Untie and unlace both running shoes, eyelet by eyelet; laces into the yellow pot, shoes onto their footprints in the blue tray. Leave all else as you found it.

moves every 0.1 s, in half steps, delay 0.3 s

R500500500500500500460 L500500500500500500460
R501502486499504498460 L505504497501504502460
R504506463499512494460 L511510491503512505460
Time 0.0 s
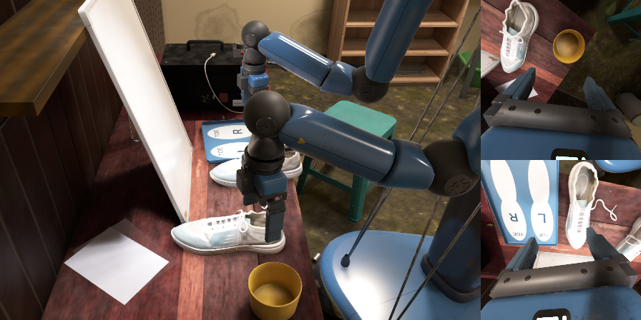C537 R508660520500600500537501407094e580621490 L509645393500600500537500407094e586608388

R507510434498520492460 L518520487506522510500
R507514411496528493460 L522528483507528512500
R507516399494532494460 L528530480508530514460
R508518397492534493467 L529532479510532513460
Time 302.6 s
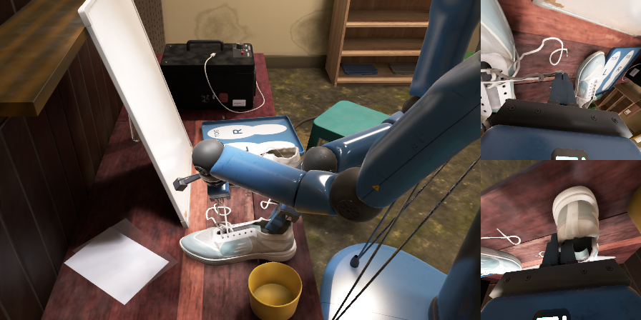C537 R519695437458590504488499401008e612633475 L489685457510587548489453588001e551625389

hold
hold
hold
L500498502
L509482504498500499500
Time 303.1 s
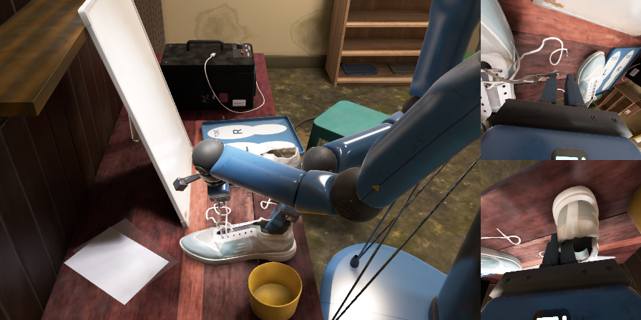C537 R519695437458590504488499401008e612633475 L489685457510587548489453588018e551625389

L519468501497500497500
L526474473496502493500
L530486439493502489500
L528498416493502489500
L525506411495502489500
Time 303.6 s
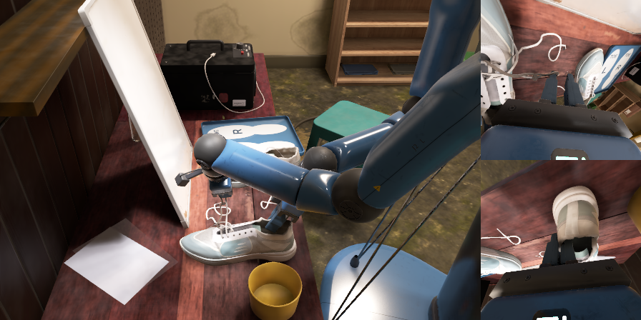C537 R519695437458590504488499401008e612633475 L492680455513588546488456589018e554626387

L523508412495502487500
L521510418493502489500
L517508436494502493500
L512504456497500495500
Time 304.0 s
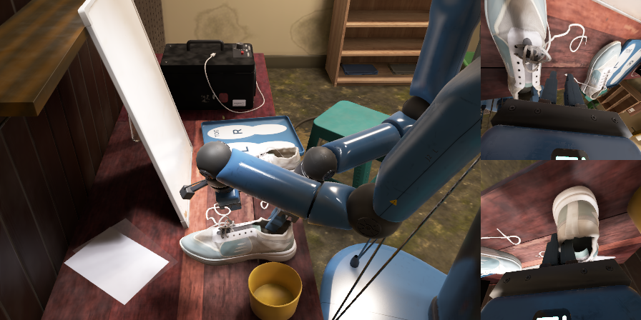C537 R519695437458590504488499401008e612633475 L498680438520589542486460591018e559629380

L505502478497500497500
L502502493
hold
hold
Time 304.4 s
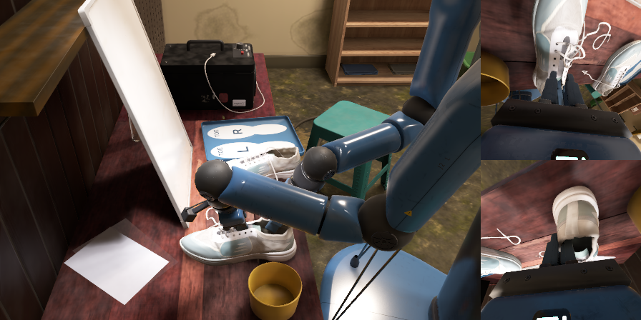C537 R519695437458590504488499401008e612633475 L501682425524589539485464592018e562630377

L498516500500500500491
L496532499
L492536500
L487530499
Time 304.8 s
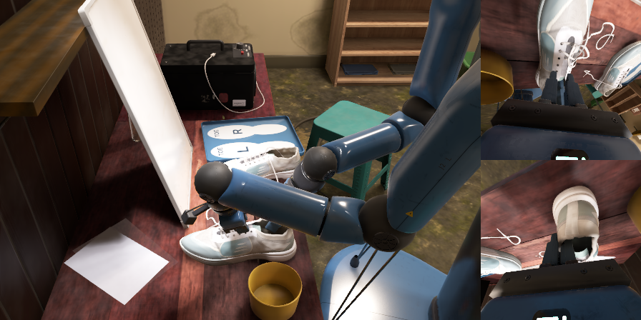C537 R519695437458590504488499401008e612633475 L501683425525589539485464592018e562630377

L481518499
L477508498
L475506498
L477506500
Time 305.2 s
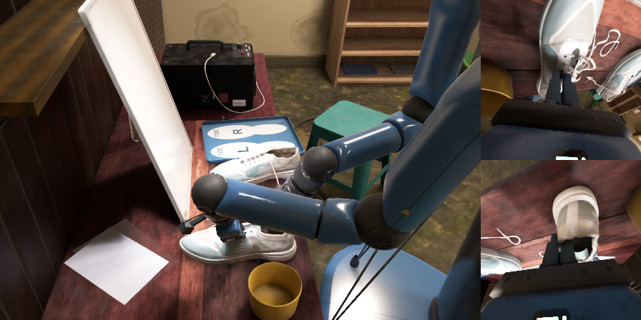C537 R519695437458590504488499401008e612633475 L497690425525589539485464592009e559629378

L485506500
L494506500
hold
hold
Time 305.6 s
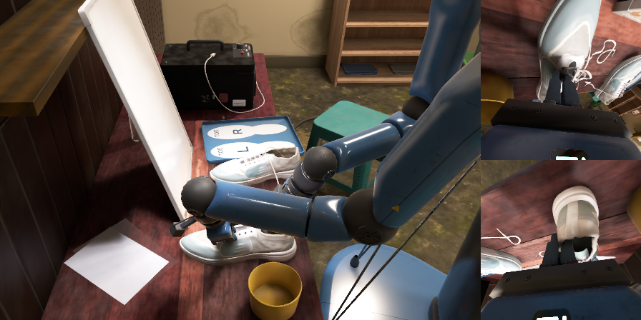C537 R519695437458590504488499401008e612633475 L494691425525589539485464592009e555628379

L500504500500500500491
hold
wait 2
L500502502
hold
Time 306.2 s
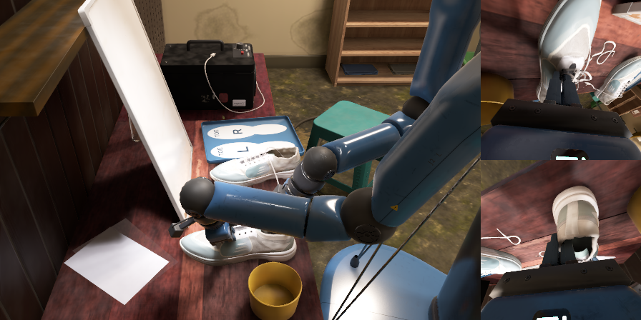C537 R519695437458590504488499401008e612633475 L493691425525589539485464592005e554628378

L500490502
L502468501
L499442494497500503500
L488422485491502506500
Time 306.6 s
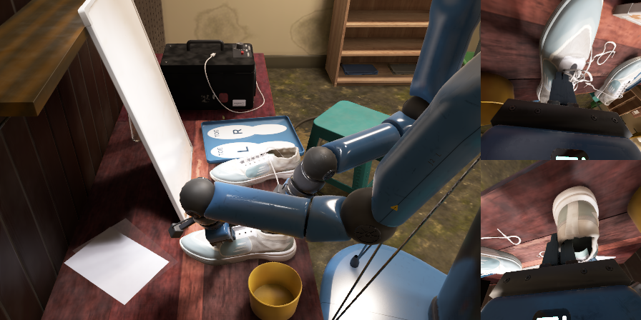C537 R519695437458590504488499401008e612633475 L493690425525589539485464592000e555628378

L482410480487502507500
L480408478488502511500
L480414478492498518500
L482422480496494526500
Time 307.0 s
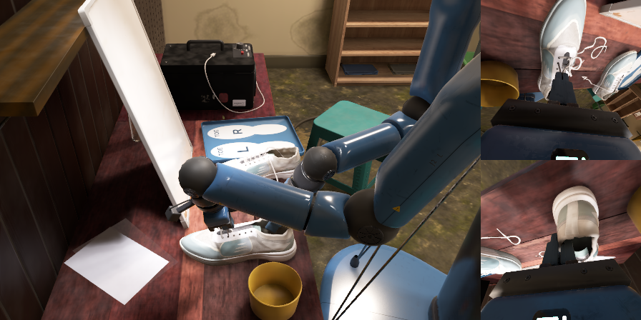C537 R519695437458590504488499401008e612633475 L491674422521592533487469594000e555628378

L483426482500494531500
L482424480500494533500
L478446469497496528500
L469486452489500515500
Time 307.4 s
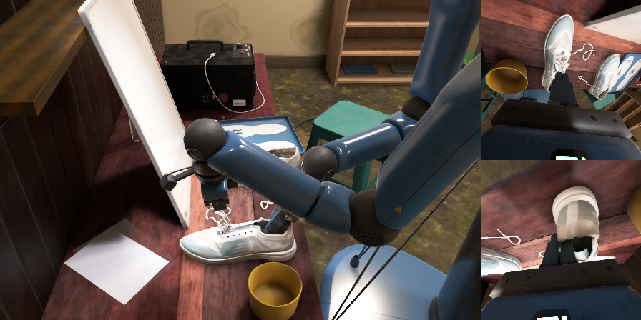C537 R519695437458590504488499401008e612633475 L487656417502595530490470595000e558629377

L464524439485502500500
L463552435484504487500
L465566437484506479500
L468572440485506475500
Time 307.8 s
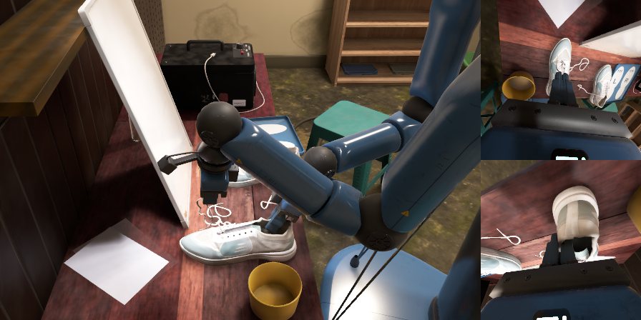C537 R519695437458590504488499401008e612633475 L481651407490597524492475597000e557629376

L474576447488506478500
L479580458491504488500
L484588469495500495500
L488594478496498501500
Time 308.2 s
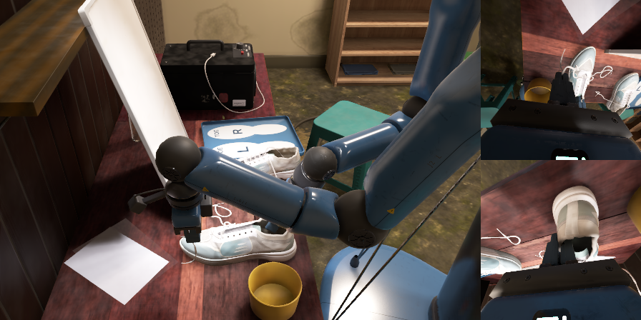C537 R519695437458590504488499401008e612633475 L474667394508599514494486599000e547625375

L492596484497496503500
L493594487497496503500
L494580491497496503500
L496560493497496503500
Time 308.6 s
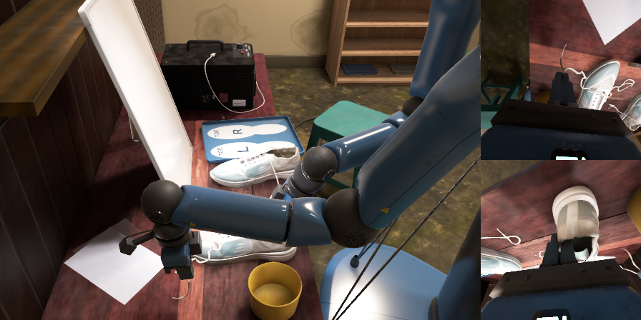C537 R519695437458590504488499401008e612633475 L471688388510599511493490599000e545624373

L497536497499496502500
L500514498
L500502500
hold
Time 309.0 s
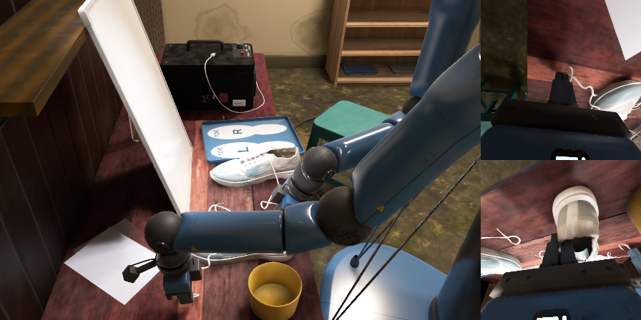C537 R519695437458590504488499401008e612633475 L470702387509599509490492599000e542623374

hold
hold
hold
hold
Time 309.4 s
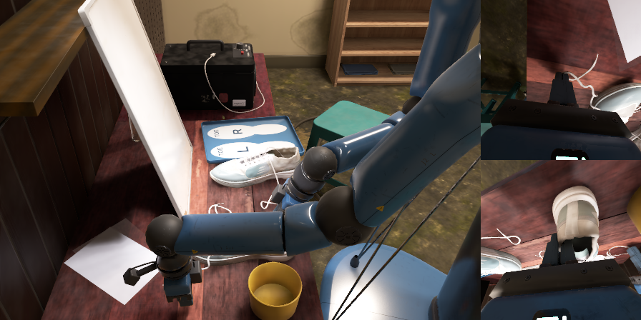C537 R519695437458590504488499401008e612633475 L471702387508599509490492599000e542623374

L500500500500500500510
hold
hold
hold
hold
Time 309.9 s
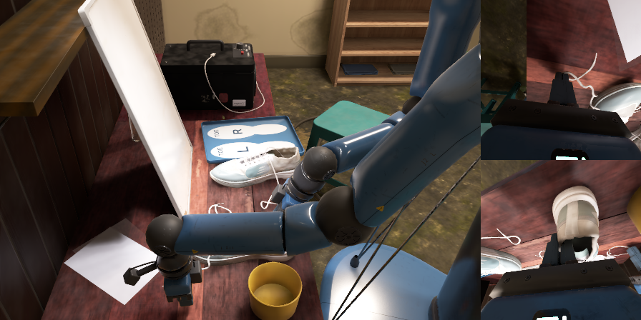C537 R519695437458590504488499401008e612633475 L471702387508599509490492599004e542623374

L502486500
L506464499501500498500
L509438496503500497500
L511416495505500497500
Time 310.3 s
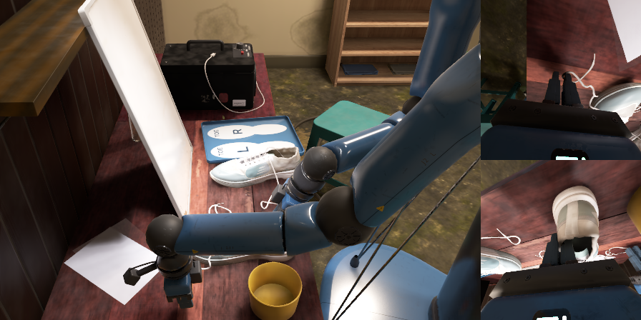C537 R519695437458590504488499401008e612633475 L471700387508599509490492599010e543623373

L522422513509500496500
L536442543513500493500
L548470568514500490500
L552492584516498490500
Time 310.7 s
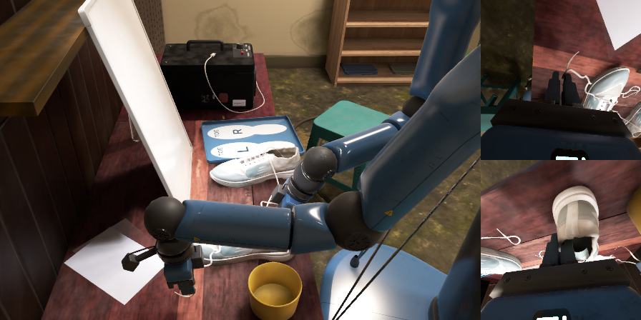C537 R519695437458590504488499401008e612633475 L475683388511598515489486598010e547625372

L556504591518498489500
L555506593520500489500
L555508593520500489500
L554506592518498491500
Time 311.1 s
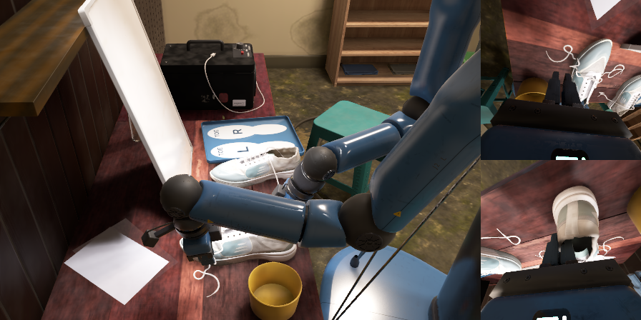C537 R519695437458590504488499401008e612633475 L485681405517595525487477596010e554628375

L540520570515498492500
L520544540509500496500
L498546515
L478528502
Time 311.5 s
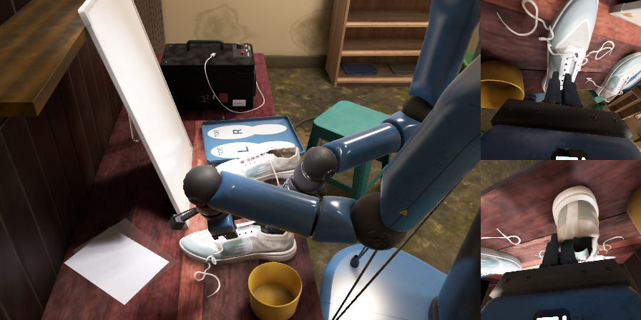C537 R519695437458590504488499401008e612633475 L496684423523590537485466593010e559629377

L468512498
L468508498
L477508500
L492506500
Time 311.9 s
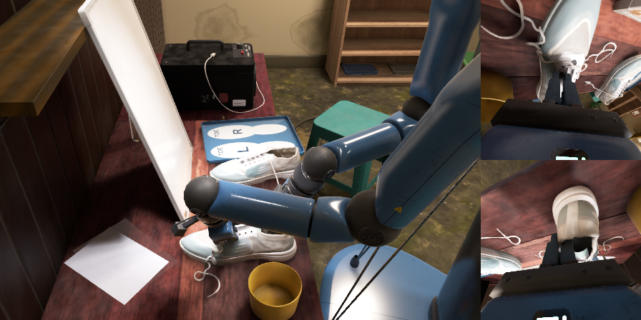C537 R519695437458590504488499401008e612633475 L493691425524589539485464592010e555628378

L496508499
hold
hold
L498506500500500500495
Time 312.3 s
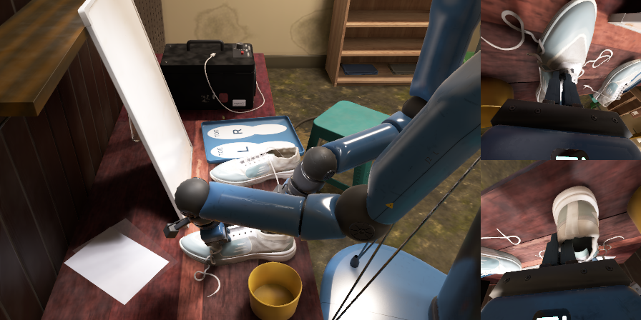C537 R519695437458590504488499401008e612633475 L490691425524589539485464592010e552627379

L498506500500500500495
L498506500498498500495
L500506500
L500506500500500502495
L502494500
